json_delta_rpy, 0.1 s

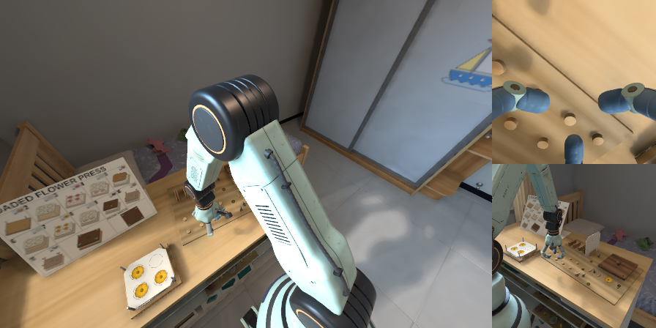R 395 75 72, -1 1 -100, -8 100 1, 47, tips 0 -32 132, 27 16 133, -27 16 133. Base. Camera 36 161 751, 57 -43 -70, -60 -80 0

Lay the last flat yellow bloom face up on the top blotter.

{"arm": {"position": {"x": 5.7, "y": -24.8, "z": -1.1}, "rotation": {"roll": 0.3, "pitch": -0.2, "yaw": 1.3}}}
